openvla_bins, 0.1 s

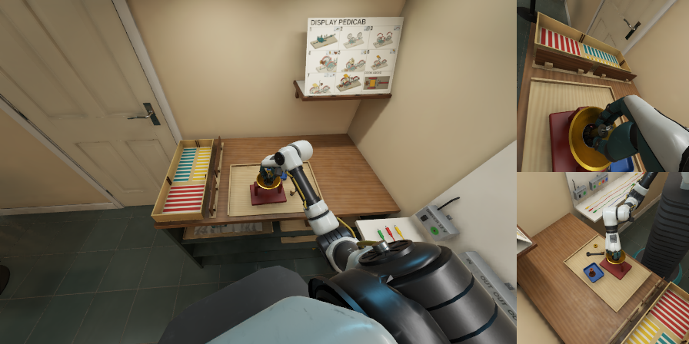R 48 24 771, 0 67 74, -81 -44 39, 15, tips 15 32 124, 24 63 125, 7 61 125, -10 43 55, -22 42 51. Camera 1551, 0 -67 -74

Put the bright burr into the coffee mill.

128 128 128 128 128 128 50 128 126 128 128 130 128 128 130 128 128 128 128 128 128 128
